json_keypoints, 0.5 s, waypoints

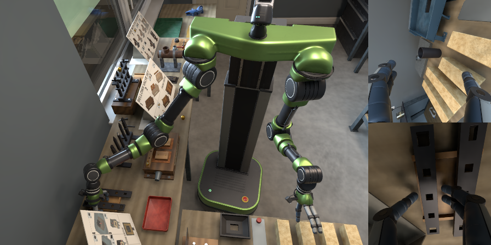R 619 -606 26, -2 0 -100, -99 -16 2, 46, tips 0 -32 146, 12 31 147, -12 31 147. L 469 358 94, 78 28 -56, -50 -27 -83, 126, tips 0 75 145, 12 -74 147, -12 -74 147. Base. Camera 915 0 1214, -60 -23 -77, -29 96 -6
{"right": {"points": [621.1, -605.9, 145.7, 651.5, -600.7, 25.1, 586.3, -611.6, 26.3], "thumb": [0.0, -32.0, 145.7], "index": [11.5, 31.1, 147.0], "middle": [-11.5, 31.2, 146.9]}, "left": {"points": [375.6, 324.3, 161.1, 433.0, 338.4, 33.6, 505.6, 377.2, 154.3], "thumb": [0.0, 75.2, 145.4], "index": [11.5, -74.0, 146.6], "middle": [-11.5, -74.0, 146.6]}, "base": [0.0, 0.0, 0.000]}

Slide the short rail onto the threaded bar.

{"right": {"points": [621.4, -605.9, 144.9, 646.2, -601.6, 24.4, 592.2, -610.7, 25.4], "thumb": [0.0, -27.0, 145.7], "index": [11.5, 25.1, 147.0], "middle": [-11.5, 25.2, 146.9]}, "left": {"points": [375.8, 324.4, 161.0, 433.1, 338.3, 33.5, 505.7, 377.3, 154.2], "index": [11.5, -74.1, 146.5], "middle": [-11.5, -74.1, 146.5]}, "base": [-0.2, 0.0, 0.000]}
